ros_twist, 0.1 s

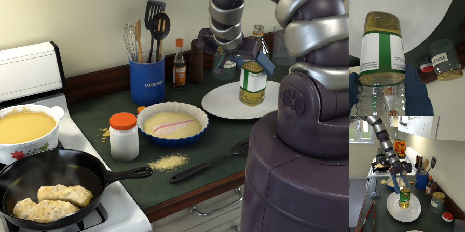R 648 -333 138, 40 -62 -68, 85 53 1, 84. Camera -403 570 746, 74 -44 -51, -51 -86 1

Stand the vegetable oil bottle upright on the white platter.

twist: {linear: {x: 0.000, y: 0.000, z: 0.000}, angular: {x: 0.00, y: 0.00, z: 0.00}}
gripper: {position: 0.075}
